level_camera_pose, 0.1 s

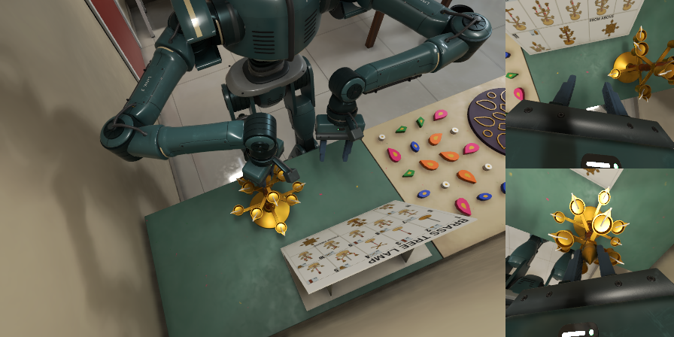R -26 648 296, 0 100 0, -53 0 -85, 27. L 160 670 362, -2 94 -34, -100 0 6, 50. Base. Camera 913, -8 89 45, 100 9 0
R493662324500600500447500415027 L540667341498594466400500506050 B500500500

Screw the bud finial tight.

R493662324500600500413500451000
